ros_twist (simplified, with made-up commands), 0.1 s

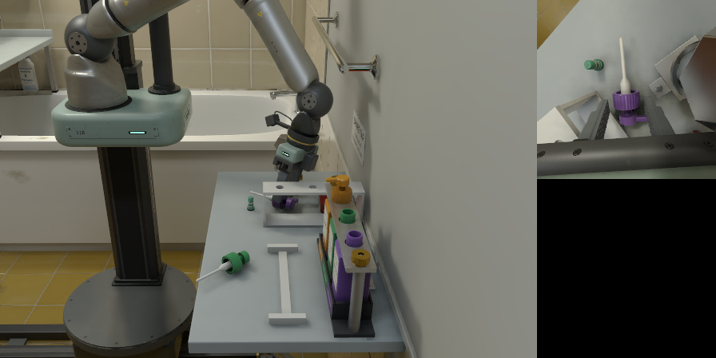R 296 468 35, 7 -28 -96, -83 52 -21, 46. Camera 1324 417 572, -90 1 -44, 1 100 0

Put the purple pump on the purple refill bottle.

twist: {linear: {x: 0.002, y: -0.008, z: -0.027}, angular: {x: 0.00, y: 0.00, z: 0.00}}
gripper: {position: 0.046}
